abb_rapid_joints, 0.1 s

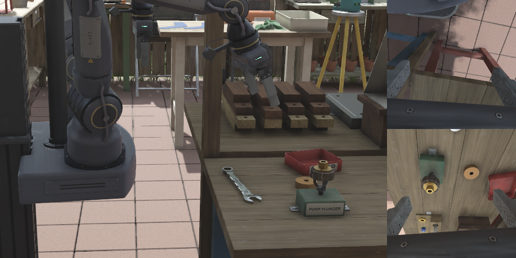R joints -20 -1 -31 99 -14 56 -16, 444 -351 277, 38 4 -92, -10 100 1, 110. L joints -39 -19 -6 124 -19 87 36, 227 191 265, 0 0 -100, 0 100 0, 110. Torso joints 539. Base. Camera -8 -1729 629, 20 94 -29, 98 -20 2
T_ROB_R: MoveAbsJ [-20.0,-0.9,-31.3,99.0,-14.1,56.5,-15.8], vmax, fine, tool0;
T_ROB_R: g_MoveTo 110.0;
T_ROB_L: MoveAbsJ [-38.6,-18.8,-6.0,123.7,-18.7,86.6,36.2], vmax, fine, tool0;
T_ROB_L: g_MoveTo 110.0;
Set_torso [538.6];
Set_base [0.0,0.0,0.0];

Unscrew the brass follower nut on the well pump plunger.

T_ROB_R: MoveAbsJ [-20.3,5.2,-30.8,96.6,-21.4,56.4,11.0], vmax, fine, tool0;
T_ROB_R: g_MoveTo 70.0;
Set_base [-0.1,0.0,0.0];
